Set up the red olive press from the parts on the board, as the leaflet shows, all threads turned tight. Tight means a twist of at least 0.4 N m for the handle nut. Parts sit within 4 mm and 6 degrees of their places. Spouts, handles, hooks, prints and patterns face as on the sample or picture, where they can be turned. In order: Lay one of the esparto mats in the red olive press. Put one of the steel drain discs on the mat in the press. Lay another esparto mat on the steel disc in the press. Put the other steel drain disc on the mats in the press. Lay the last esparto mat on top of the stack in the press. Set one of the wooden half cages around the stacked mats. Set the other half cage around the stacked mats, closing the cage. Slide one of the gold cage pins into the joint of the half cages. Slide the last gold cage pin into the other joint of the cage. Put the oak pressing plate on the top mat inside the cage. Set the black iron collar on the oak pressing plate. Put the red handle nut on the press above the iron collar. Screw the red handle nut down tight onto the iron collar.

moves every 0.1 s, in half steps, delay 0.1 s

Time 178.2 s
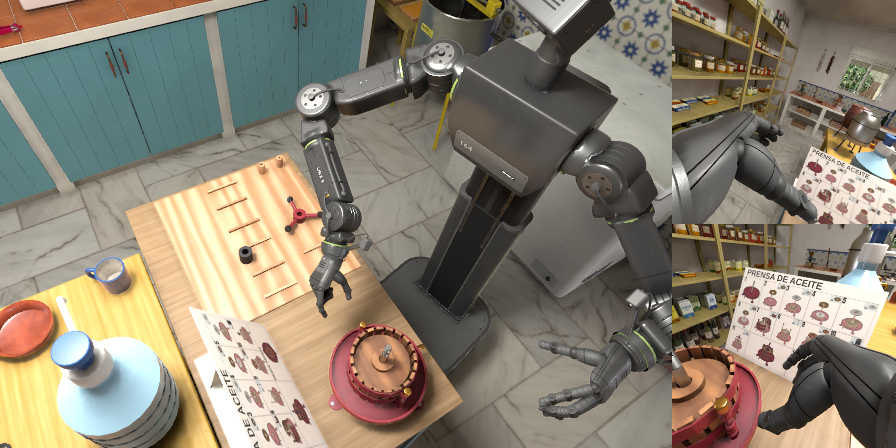C555 R515748364536581454422499437039t513503604i513574605m505536562r491533556l482533550e504695471 L593678302415549521530512595080t513510603i518411604m503411605r489410602l476412586e685709347

R396522608493518497500e504482599
R398528609493518497500
R399534607491516496500
R400542605492516494500
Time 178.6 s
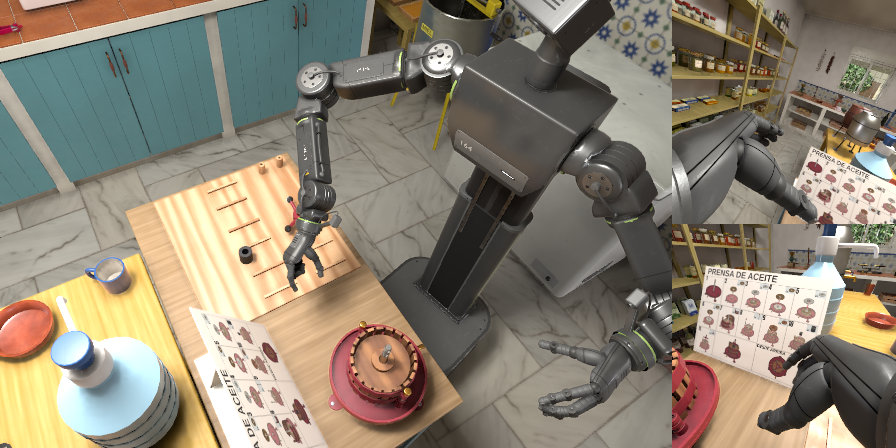C555 R498751381533579448416498445039t513503604i513574605m505536562r491533556l482533550e504692488 L592677302415549521530512595080t513510603i518411604m503411605r489410602l476412586e685709347

R400546604493518495500
R400548604493518495500
R402548604493518497500
R403548602493516497500
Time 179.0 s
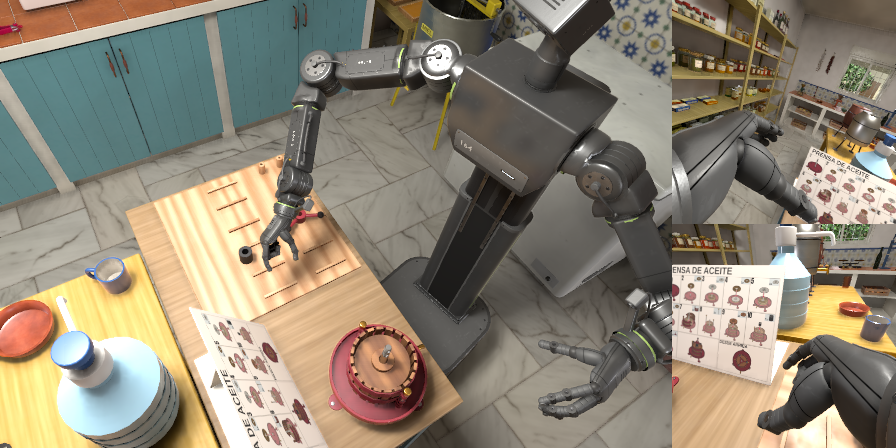C555 R482758397530575441412499453039t513503604i513574605m505536562r491533556l482533550e506691498 L592678302415549521530512595080t513510603i518411604m503411605r489410602l476412586e685709347

R402550604493518497500
R404548601493518497500
R410546597493516497500
R421540586494514498500
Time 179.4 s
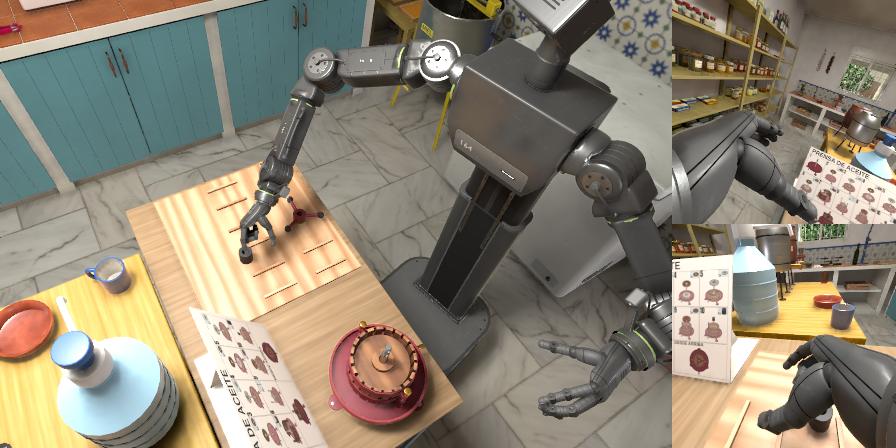C555 R466766413526572435408499462039t513503604i513574605m505536562r491533556l482533550e508692502 L592677302415549521530512595080t513510603i518411604m503411605r489410602l476412586e685709347

R437532569496512498500
R454522548496510498500
R472512530
hold
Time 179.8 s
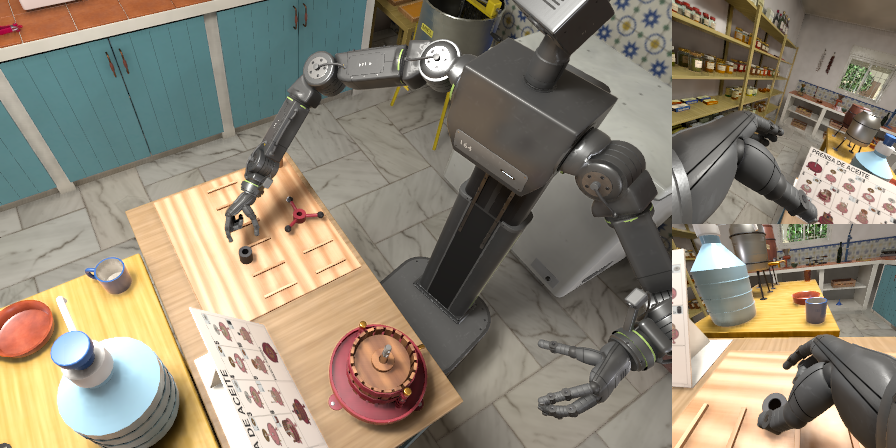C555 R454771424523569432405500468039t513503604i513574605m505536562r491533556l482533550e508694500 L592677302415549520530512595080t513510603i518411604m503411605r489410602l476412586e685709347

hold
hold
hold
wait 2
R503500499
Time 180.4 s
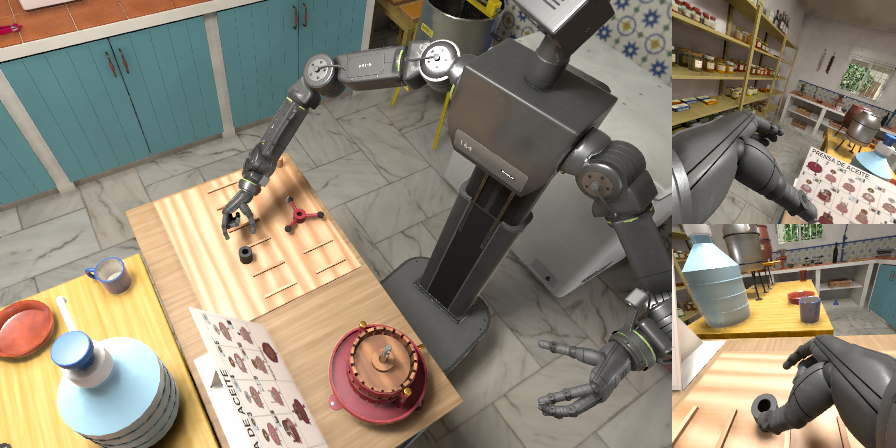C555 R453772426522569431405500469039t513503604i513574605m505536562r491533556l482533550e508695500 L592678302415549521530512595080t513510603i518411604m503411605r489410602l476412586e685709347

R503500497
hold
hold
hold
hold
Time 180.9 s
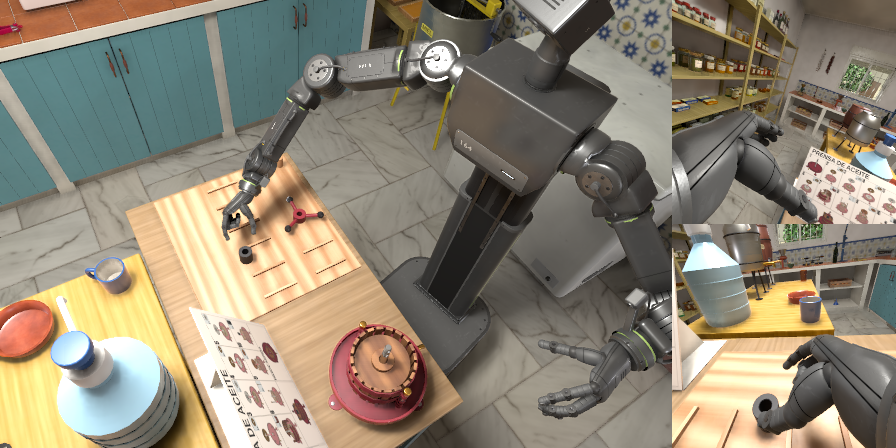C555 R453772426522569431405500469039t513503604i513574605m505536562r491533556l482533550e508695499 L592678302415549521530512595080t513510603i518411604m503411605r489410602l476412586e685709347

R506508496t500505500i500496500
R509518489t500506500i500494500r500500499
R513534479t500501500i500498500
R515546474503500499500t500503500i500496500
R514556476t500501500i500501500
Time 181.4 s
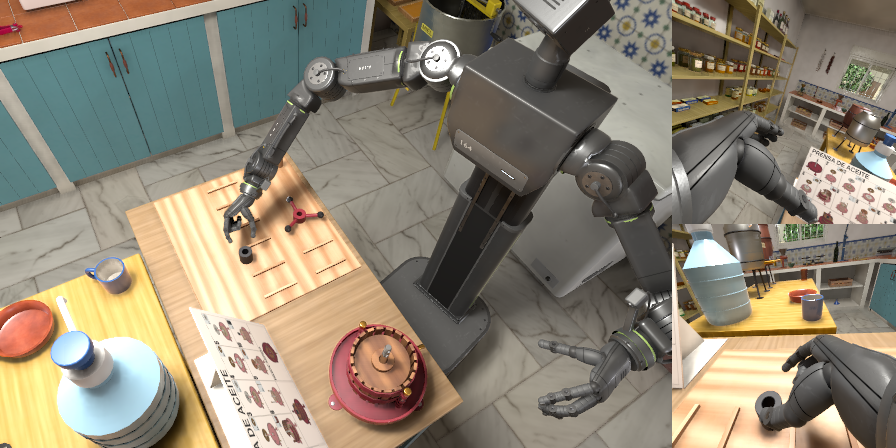C555 R454775424522569431405500469033t513508604i513570605m505536562r491533555l482533550e509697498 L592677302415549520530512595080t513510603i518411604m503411605r489410602l476412586e685709347

R511556479t500501500
R507548488
R507538494
R503522497
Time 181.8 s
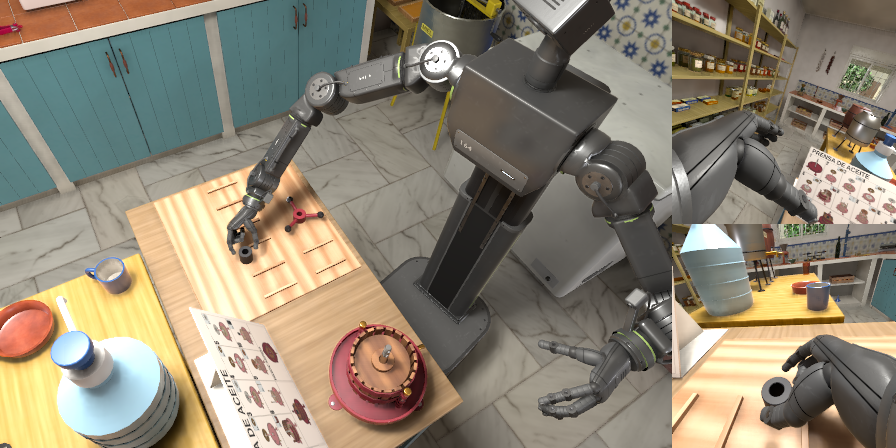C555 R455784420523569432405501469032t513508604i513571605m505536562r491533555l482533550e510704491 L592678302415549520530512595080t513510603i518411604m503411605r489410602l476412586e685709347

hold
hold
hold
hold
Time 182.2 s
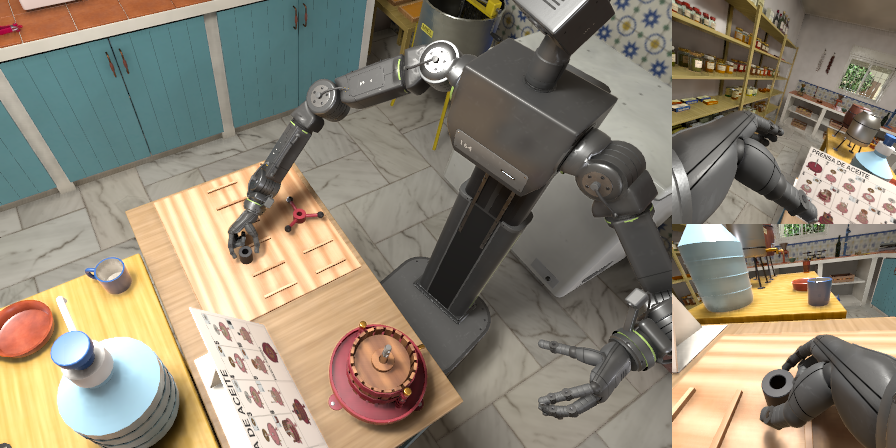C555 R456787420523570432405501469033t513508604i513571605m505536562r491533555l482533550e511706489 L592678302415549521530512595080t513510603i518411604m503411605r489410602l476412586e685709347

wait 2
Rt500505500i500495500
hold
Ri500495500
Rt500504500i500495500
Rt500504500i500495500
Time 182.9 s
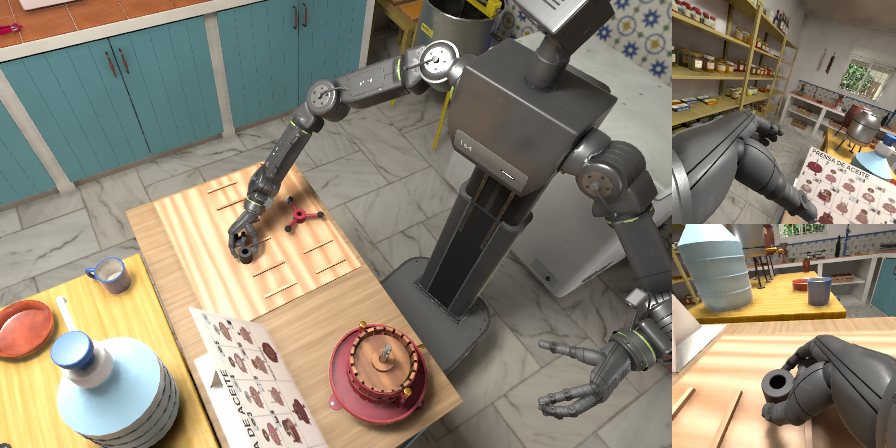C555 R456787420522570432405501469026t513513604i513566605m505536562r491533555l482533550e511706489 L592678302415549521530512595080t513510603i518411604m503411605r489410602l476412586e685709347

Rt500504500i500495500
Rt500504500i500495500
Rt500504500i500499500
Rt500507499i500493499
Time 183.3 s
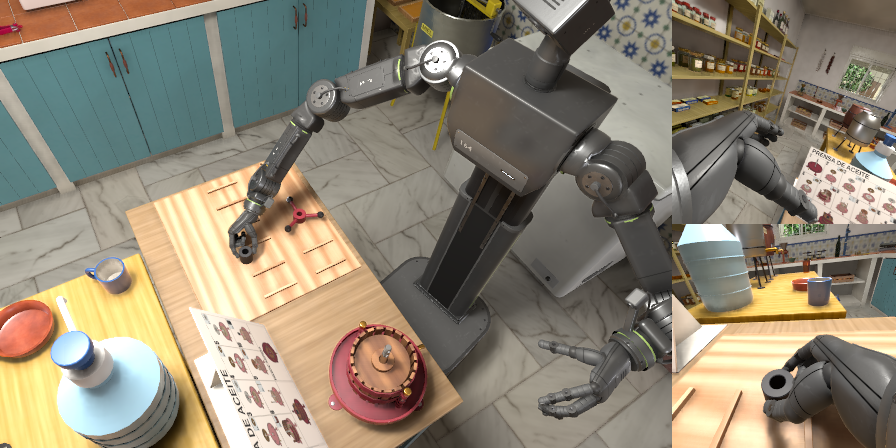C555 R456787420522570432405501469021t513516605i513562606m505536562r491533555l482533550e511706489 L592678302415549521530512595080t513510603i518411604m503411605r489410602l476412586e685709347

Rt501514497i502485496m500500498r500500498l501500498
Rt502520494i503478493m500500497
Ri503479494r500500497
R502490501t502521494i503478493m500500497l501500498
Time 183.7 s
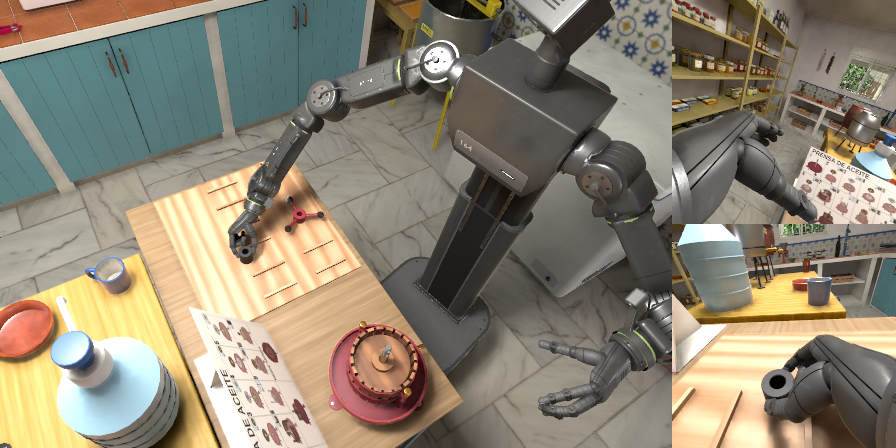C555 R456787420522570432405501469018t513518604i513560605m505536560r491533554l482533548e511706489 L592678302415549521530512595080t513510603i518411604m503411605r489410602l476412586e685709347

R504476502m500500497r500500498
R511454494r500500498l500500498
R526434478497498501500i502479494m500500497r500500498l500500498
R547426459497494501500
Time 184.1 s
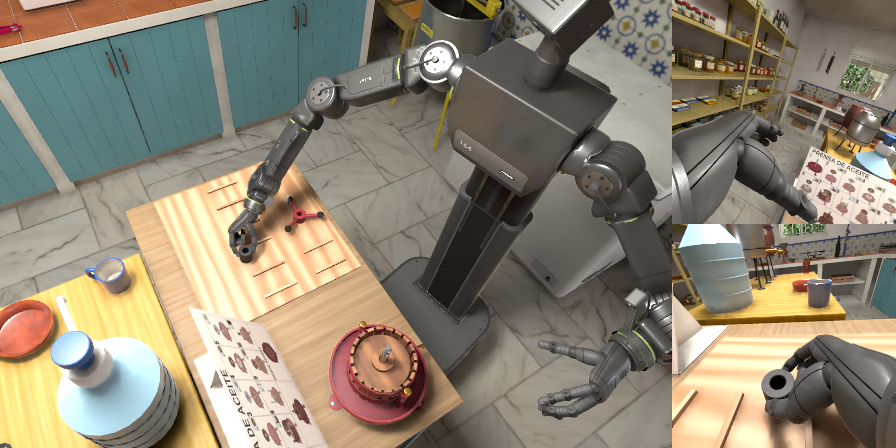C555 R456784419522570432405501469018t512518604i514560605m505536557r492533551l483533546e510704491 L592678302415549521530512595080t513510603i518411604m503411605r489410602l476412586e685709347

R567424439498490499500t504521494m500500498r500500498l500500498
R584428424500488500500
R592430415500488500500m500501499r500501498l500501499
R595432412500488500500
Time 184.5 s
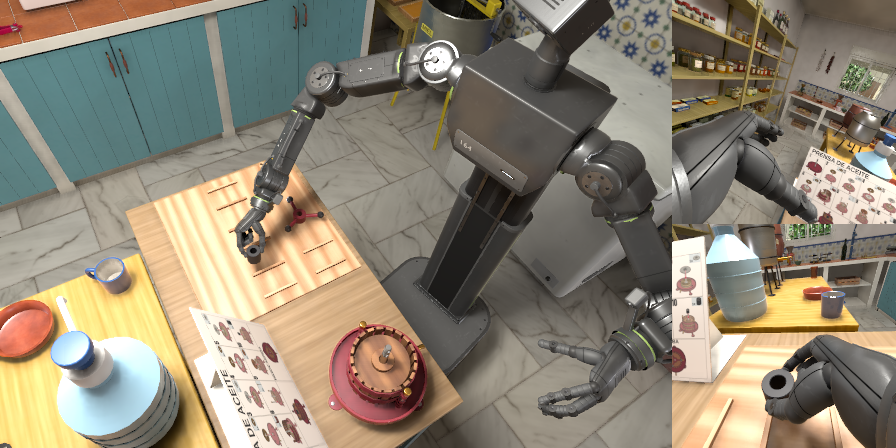C555 R465773411525569432406501466018t512518604i514560605m505536554r492533549l482533544e510700498 L592677302415549521530512595080t513510603i518411604m503411605r489410602l476412586e685709347

R595432412498488499500e500504496
R595434414498488499500m500501499r500501499l500501499e495504485
R595434414497488501500e493504475
R595434412497488501500
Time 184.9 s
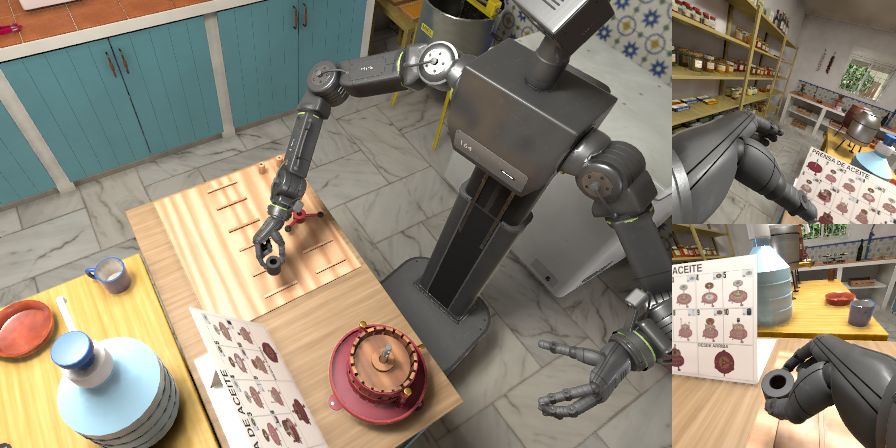C555 R480763397529570434408501460018t512518604i514560605m505537553r492534548l482534543e511700499 L592678302415549521530512595080t513510603i518411604m503411605r489410602l476412586e685709347

R595434412498488499500
R595434412500488500500
R597434413500486500500r500501500
R595434412500486500500
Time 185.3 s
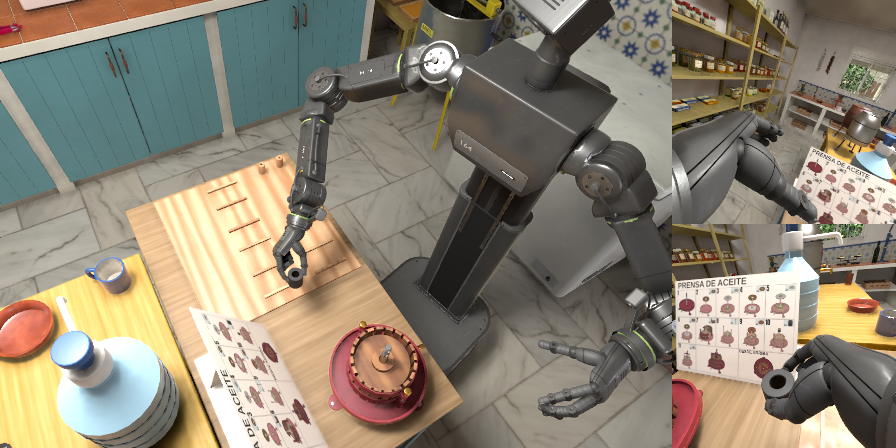C555 R495753383533569436411500455018t512518604i514560605m505538553r492535547l482535543e510702493 L592678302415549520530512595080t513510603i518411604m503411605r489410602l476412586e685709347

R595434414498488499500e493510428
R595434414498488499500e495510420
R595436414498488499500e497508414
R595436414500488500500e500508407
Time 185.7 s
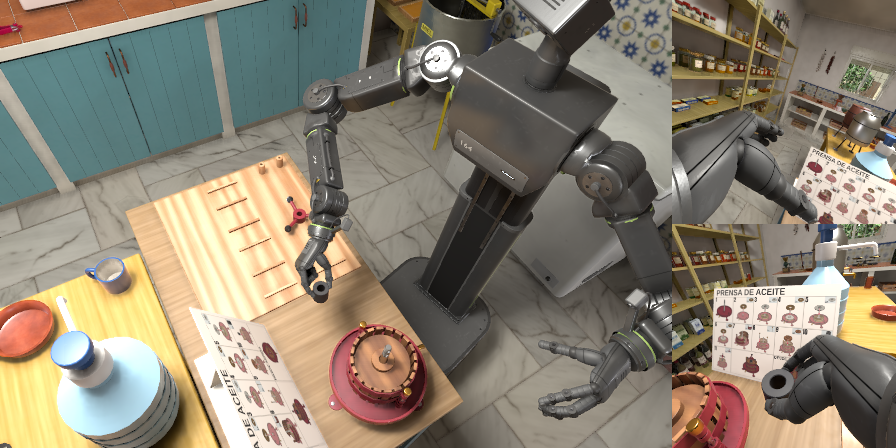C555 R510743368537569438414500449018t512518604i514560605m505538553r492535547l482535543e509704483 L592678302415549520530512595080t513510603i518411604m503411605r489410602l476412586e685709347

R595436412500488500500e505504400
R597442413500488500500e512504394
R599452409497488501500t504521494r499501499e520504391
R597466413497490501500e528508392
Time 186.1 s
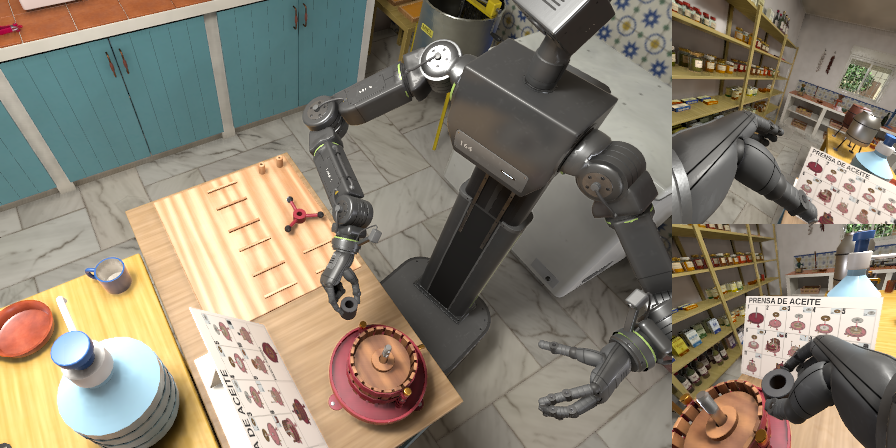C555 R525733354541569441418501443018t512518604i514560605m505538553r492535547l482535543e509705467 L592678302415549520530512595080t513510603i518411604m503411605r489410602l476412586e685709347

R590480419497492501500e534510399
R576492432500494500500
R558498450
R539500469
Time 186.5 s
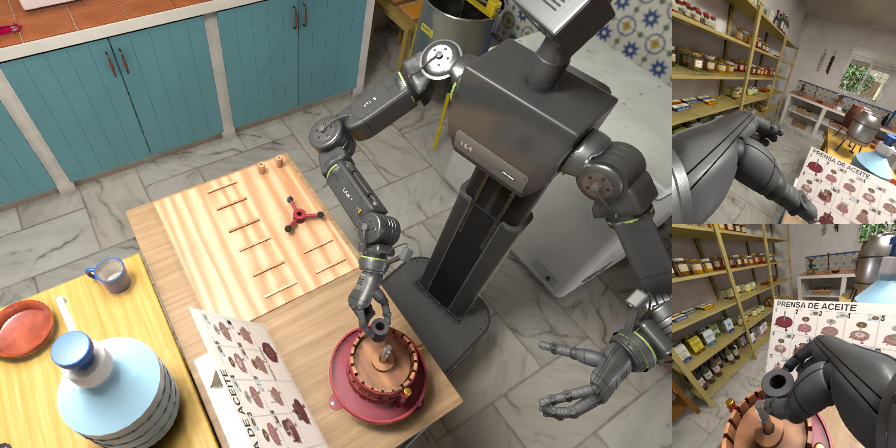C555 R539730340544569443421500439018t513518604i514560605m505538553r491536547l482535543e514707451 L593678302415549521530512595080t513510603i518411604m503411605r489410602l476412586e685709347

hold
R508500497
hold
hold
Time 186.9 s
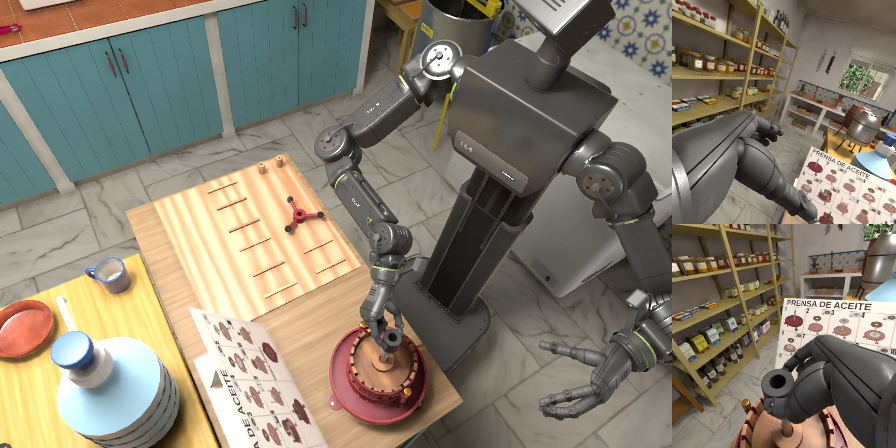C555 R544730336544569443421500439018t514518604i514560605m505538553r491536547l482535543e517708446 L593678302415549521530512595080t513510603i518411604m503411605r489410602l476412586e685709347

hold
hold
hold
R500496506
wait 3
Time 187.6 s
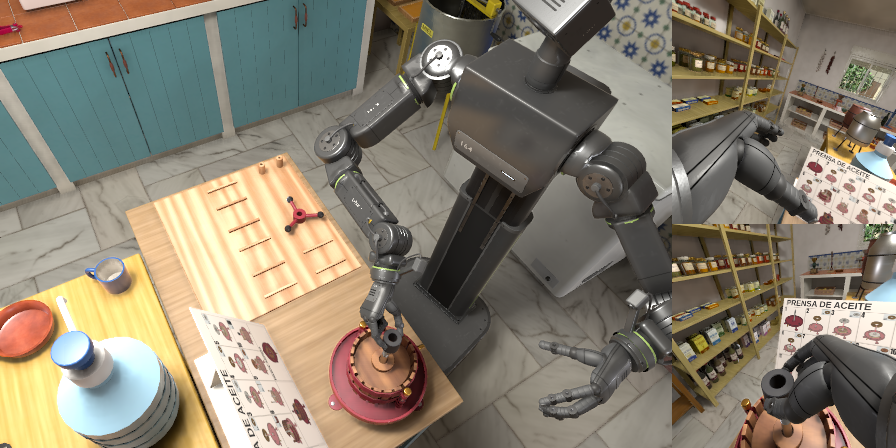C555 R544730336544569443421500439018t514518604i514560605m505538553r491536547l482535543e517708446 L593678302415549521530512595080t513510603i518411604m503411605r489410602l476412586e685709347

hold
R501504503504500502500
R501512503507500503500
R501518503507500503500
R501522503
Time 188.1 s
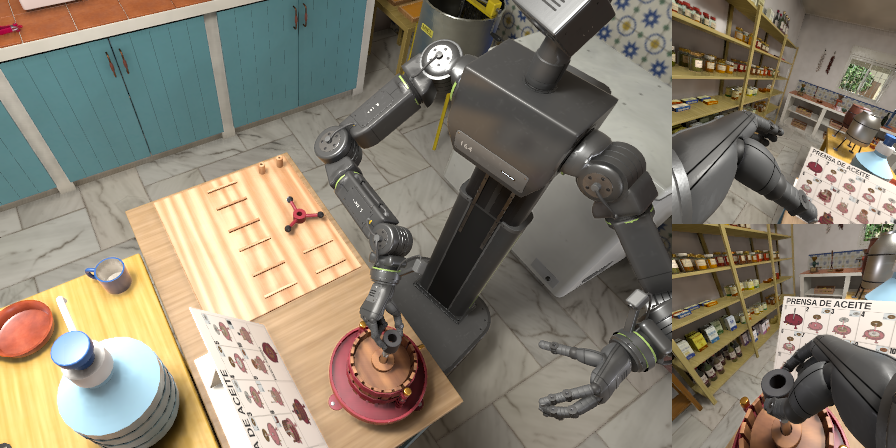C555 R544732336544571445421501439018t514518604i514560605m505538553r491536547l482535543e517708446 L593678302415549521530512595080t513510603i518411604m503411605r489410602l476412586e685709347

R499528502
R498538504
R500554504
R500568504e518524503
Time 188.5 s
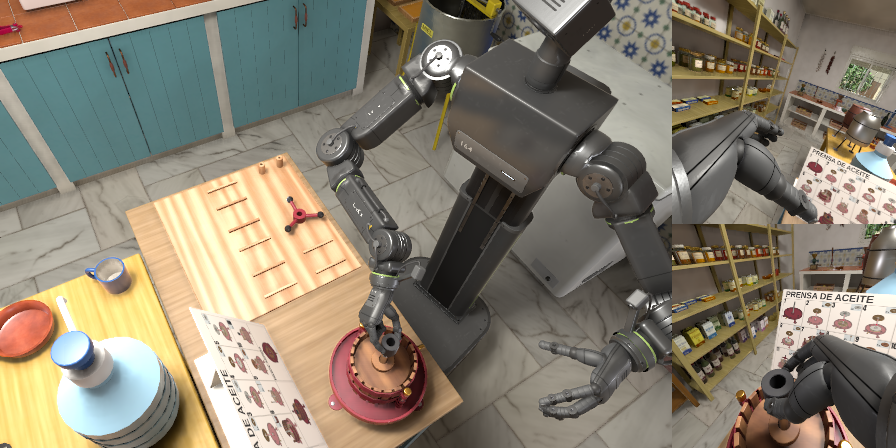C555 R544737336543572446421501439018t514518604i514560605m505538553r491536547l482535543e518709446 L593678302415549521530512595080t513510603i518411604m503411605r489410602l476412586e685709347

R500574504e521524502
R500570504e519522501
R500558504
R500542504
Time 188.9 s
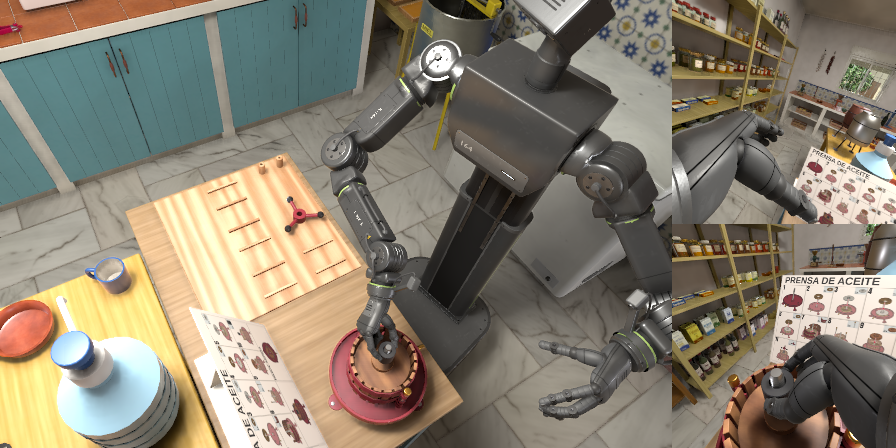C555 R544749336543572446421501439018t514518604i514560605m505538553r491536547l482535543e521713446 L593678302415549521530512595080t513510603i518411604m503411605r489410602l476412586e685709347

R500524504
hold
hold
hold
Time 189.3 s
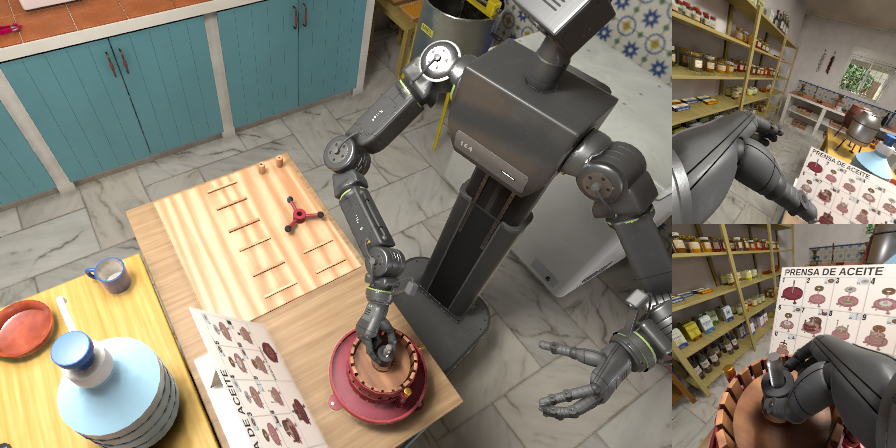C555 R544753336543572446421501439018t514518604i514560605m505538553r491536547l482535543e523715447 L593678302415549521530512595080t513510603i518411604m503411605r489410602l476412586e685709347

R501500503t502516496i501483495
R501502503t501505499i500494499
Rt500499500i500501500
Rt500499500i501502500
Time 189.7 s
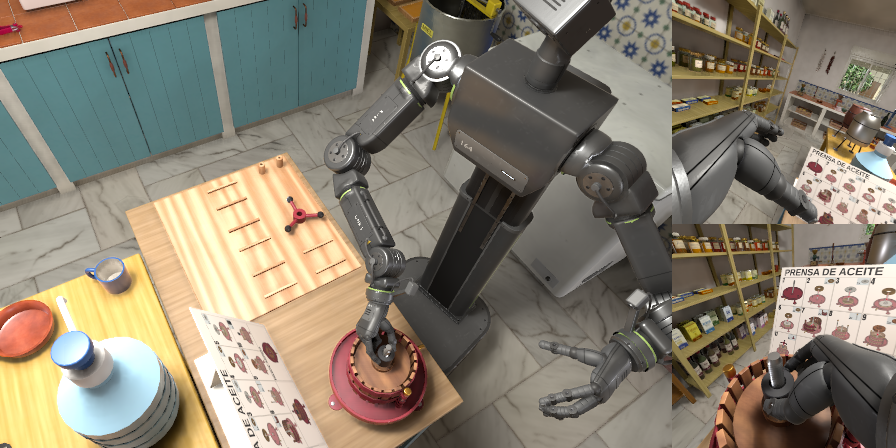C555 R544753336543572446421501439020t514517604i513560605m505538553r491536547l482535543e523715447 L593678302415549521530512595080t513510603i518411604m503411605r489410602l476412586e685709347

Rt500499500i501502500
R499500502t500498500i500502500
Rt500495500i500505500m500500501r500499501l500500501
Rt499494500i499506500m500499505
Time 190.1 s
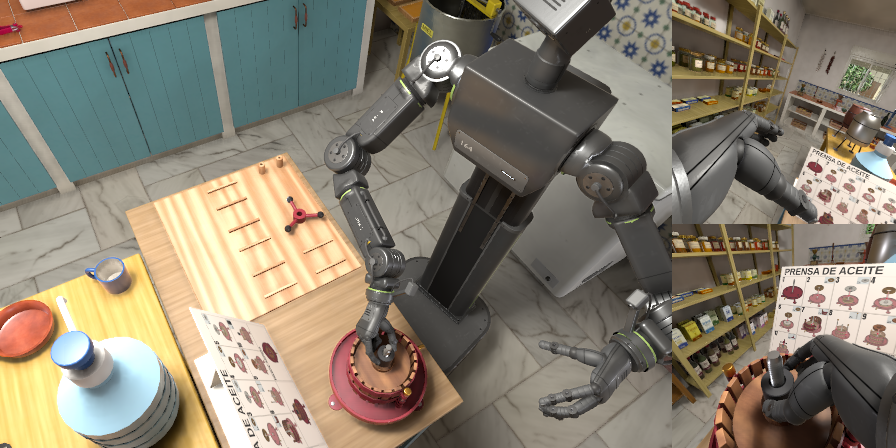C555 R544753336543572446421501439023t514515604i514563605m505538553r491536547l482535543e523715447 L593678302415549521530512595080t513510603i518411604m503411605r489410602l476412586e685709347

Rm500498506r500498505l500499503
R501496503m500499506r500499503l501498505
R501482503m500500505r500499506
R498466506l500500503
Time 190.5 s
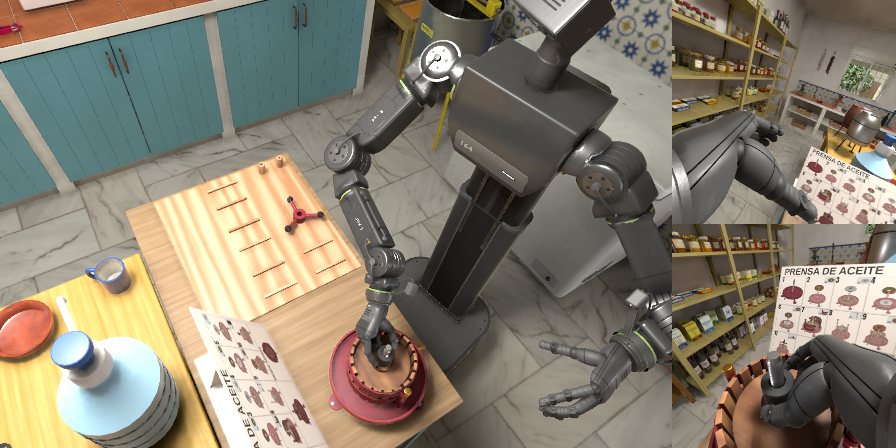C555 R544753336543572446421501439030t513510604i513569605m505536559r491534551l482533547e523715447 L593678302415549521530512595080t513510603i518411604m503411605r489410602l476412586e685709347

R482456527r500500504l500500501
R462454555m500500501l500500501
R448466589502508501500t500501500e453482582
R442482617502518501500l501500501e460492605
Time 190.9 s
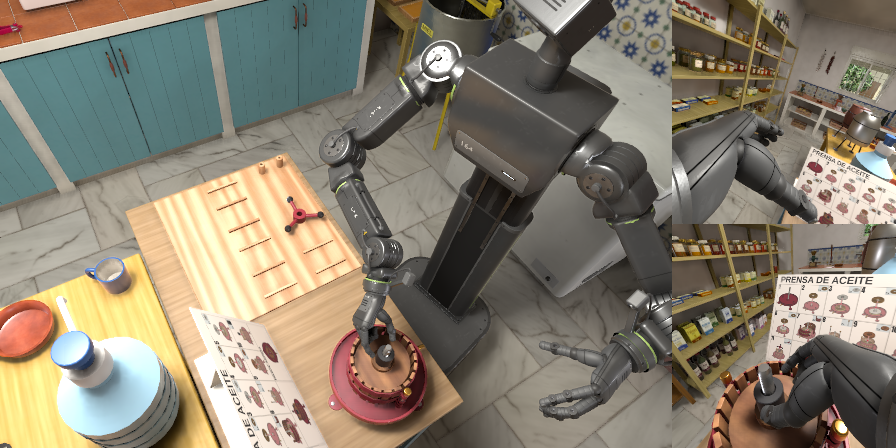C555 R541747340543572446421501439031t513509604i513569605m505537562r491534555l482533549e520714450 L593678302415549521530512595080t513510603i518411604m503411605r489410602l476412586e685709347

R444498633502528501500e474502619
R448508641503534499500
R453514643504536500500l500500501
R455518644504538500500
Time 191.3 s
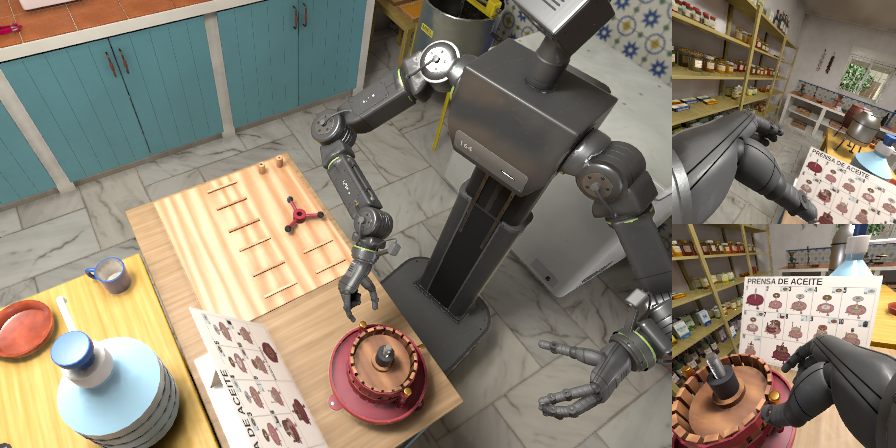C555 R532747360534573441413502451030t513510604i513569605m505536562r491534555l482533549e515713468 L593678302415549521530512595080t513510603i518411604m503411605r489410602l476412586e685709347

R455520644504538502500e507492622
R454520646504540502500e508482620
R454518646504540502500e510472617
R454518646504540502500e513466614
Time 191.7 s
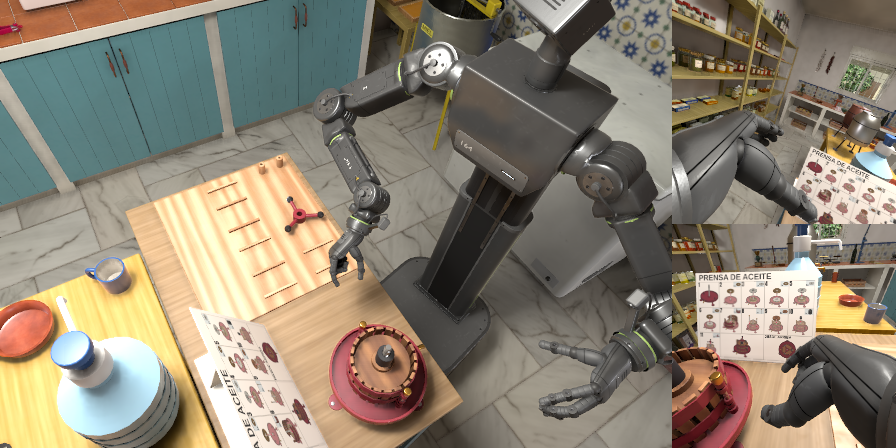C555 R524750383521574437404502471030t513510604i513569605m505536562r491534556l482533550e515713488 L593678302415549521530512595080t513510603i518411604m503411605r489410602l476412586e685709347

R453520643504540502500e514458608
R453522643504538502500e514450601
R456526642504540502500e515446593
R456530642504540502500e515440584
